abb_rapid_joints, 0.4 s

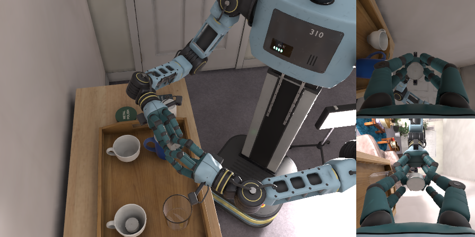R joints 12 21 2 101 -82 66 121, 537 -137 218, 42 90 -6, 9 2 100, 44, tips 19 -31 131, 19 30 131, -19 30 131, -19 -30 131. L joints 59 15 -68 62 -28 46 -90, 559 -121 216, 3 -100 1, 9 1 100, 11, tips 19 16 128, 19 -12 128, -19 -25 131, -19 24 131. Torso joints 741. Camera 883 133 873, -50 -37 -78, -59 80 0
T_ROB_R: MoveAbsJ [11.9,21.4,2.0,101.4,-82.4,66.2,121.3], vmax, fine, tool0;
T_ROB_R: g_MoveTo 44.5;
T_ROB_R: Set_thumb [18.8,-30.7,130.6];
T_ROB_R: Set_index [18.6,30.0,130.8];
T_ROB_R: Set_middle [-18.6,30.5,131.0];
T_ROB_R: Set_ring [-18.6,-29.9,130.8];
T_ROB_L: MoveAbsJ [58.9,15.5,-68.0,62.2,-27.7,46.5,-90.4], vmax, fine, tool0;
T_ROB_L: g_MoveTo 11.5;
T_ROB_L: Set_thumb [18.6,15.7,128.4];
T_ROB_L: Set_index [18.6,-12.0,127.7];
T_ROB_L: Set_middle [-18.6,-25.1,131.1];
T_ROB_L: Set_ring [-18.6,23.8,131.0];
Set_torso [741.3];

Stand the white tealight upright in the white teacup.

T_ROB_R: MoveAbsJ [10.7,23.0,4.2,101.9,-80.7,67.7,121.0], vmax, fine, tool0;
T_ROB_R: g_MoveTo 45.2;
T_ROB_R: Set_index [18.6,30.6,130.7];
T_ROB_R: Set_middle [-18.6,30.8,131.0];
T_ROB_R: Set_ring [-18.6,-30.2,130.8];
T_ROB_L: MoveAbsJ [60.3,16.2,-68.8,60.9,-28.7,48.5,-90.3], vmax, fine, tool0;
T_ROB_L: g_MoveTo 11.0;
T_ROB_L: Set_thumb [18.6,15.6,128.7];
T_ROB_L: Set_index [18.6,-12.1,127.7];
T_ROB_L: Set_middle [-18.6,-12.0,127.8];
T_ROB_L: Set_ring [-18.6,11.7,127.8];
